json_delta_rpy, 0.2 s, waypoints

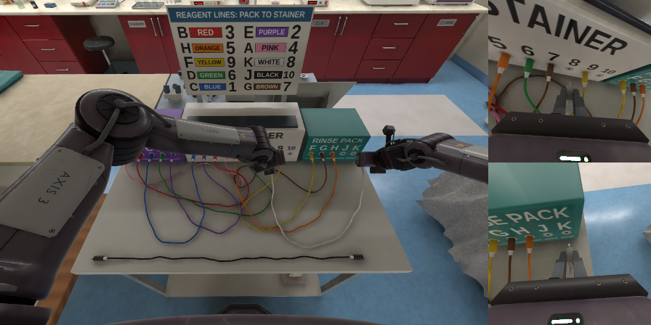R 626 -436 67, 57 -1 -82, -2 -100 0, 12. L 620 -99 74, 58 -22 -79, 2 -96 28, 12. Base. Head 0 50. Camera 134 -5 661, 64 0 -77, 0 -100 0

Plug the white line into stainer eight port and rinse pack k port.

{"right": {"position": {"x": 10.3, "y": 1.0, "z": -6.2}, "rotation": {"roll": 0.0, "pitch": 0.1, "yaw": 0.7}, "grip": 0.00}, "left": {"position": {"x": 15.7, "y": -0.4, "z": -10.3}, "rotation": {"roll": -0.4, "pitch": -0.2, "yaw": -0.8}, "grip": 0.00}, "base": {"forward": -0.1, "left": 0.0, "turn_left": 0.0}, "head": {"pan": 0.1, "tilt": 0.0}}
